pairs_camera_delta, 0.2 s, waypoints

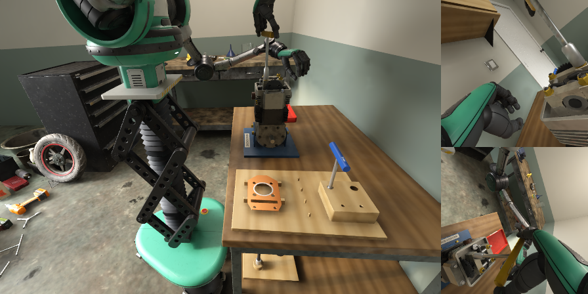R 166 -381 704, 45 71 54, -28 -46 84, 96, tips 23 -10 121, 23 117 119, 3 119 124, -15 130 111, -33 115 94. L 313 -292 849, 32 95 -4, -32 15 94, 16, tips 15 -31 124, 21 -62 125, 4 -62 125, -12 -63 122, -28 -65 109. Base. Camera 1242, -6 -86 -51

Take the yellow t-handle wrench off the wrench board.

R: position x=+0 y=+0 z=+2 rotation rx=-1.6 ry=-19.1 rz=-11.5 thumb thumb_x=-1 thumb_y=+14 thumb_z=+2 index index_x=+0 index_y=+0 index_z=+0 middle middle_x=+1 middle_y=-16 middle_z=+4 ring ring_x=+0 ring_y=+0 ring_z=+1 little little_x=-1 little_y=+0 little_z=+0 | L: position x=+0 y=+0 z=+0 grip=+1 thumb thumb_x=+0 thumb_y=+0 thumb_z=+0 index index_x=+0 index_y=+0 index_z=+0 middle middle_x=+0 middle_y=+0 middle_z=+0 ring ring_x=+0 ring_y=+0 ring_z=+0 little little_x=+0 little_y=+0 little_z=+0 | base forward=+0 left=+1 turn_left=+0.0
